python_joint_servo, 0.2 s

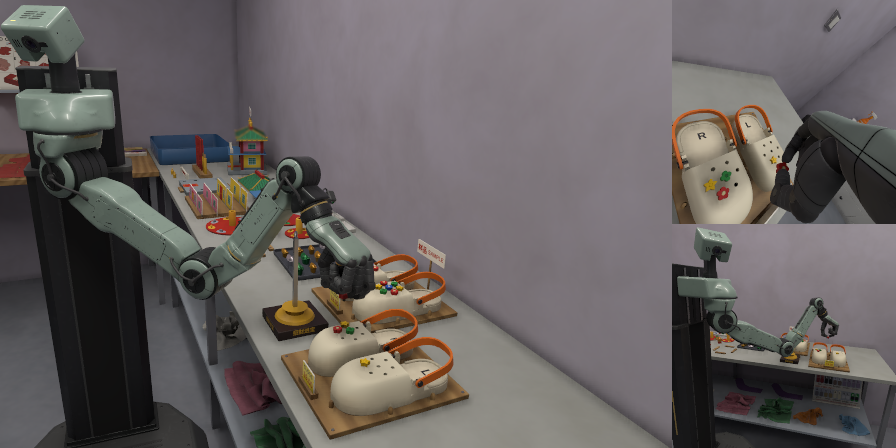R joints -48 56 89 -13 -110 6, 577 499 193, 3 -6 -100, 85 52 0, 4, tips 22 38 129, 24 70 131, 8 52 82, -13 50 73. Torso joints 443. Base. Camera 1423 124 667, -87 36 -33, 37 93 4
arm.servo_j([-0.829, 0.985, 1.552, -0.234, -1.917, 0.104])
arm.gripper.move(0.004)
arm.move_thumb(0.022, 0.038, 0.129)
arm.move_index(0.024, 0.070, 0.131)
arm.move_middle(0.008, 0.052, 0.082)
arm.move_ring(-0.013, 0.050, 0.073)
torso.move(0.443)
base.move(0.000, 0.000, 0.000)

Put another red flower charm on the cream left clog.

arm.servo_j([-0.791, 0.993, 1.464, -0.143, -1.822, 0.007])
arm.gripper.move(0.000)
arm.move_thumb(0.022, 0.040, 0.128)
arm.move_index(0.024, 0.068, 0.130)
arm.move_ring(-0.013, 0.050, 0.072)
